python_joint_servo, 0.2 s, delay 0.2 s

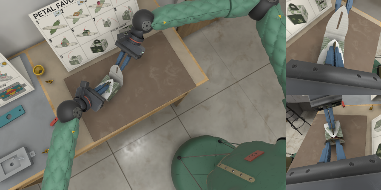R joints 90 31 -85 97 -55 55 -46, 767 110 916, -16 77 -62, 98 21 0, 16. L joints 90 64 -88 112 -57 48 -43, 747 213 880, 16 -77 -61, -98 -21 0, 2. Torso joints 451. Camera 451 258 1781, 18 -16 -97, -65 -76 0
right.servo_j([1.573, 0.540, -1.478, 1.684, -0.959, 0.959, -0.808])
right.gripper.move(0.016)
left.servo_j([1.572, 1.121, -1.543, 1.946, -0.995, 0.843, -0.753])
left.gripper.move(0.002)
torso.move(0.451)

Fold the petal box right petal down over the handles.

right.servo_j([1.593, 0.447, -1.500, 1.668, -0.992, 0.901, -0.739])
left.servo_j([1.574, 1.120, -1.544, 1.946, -0.996, 0.845, -0.749])
left.gripper.move(0.000)
torso.move(0.449)
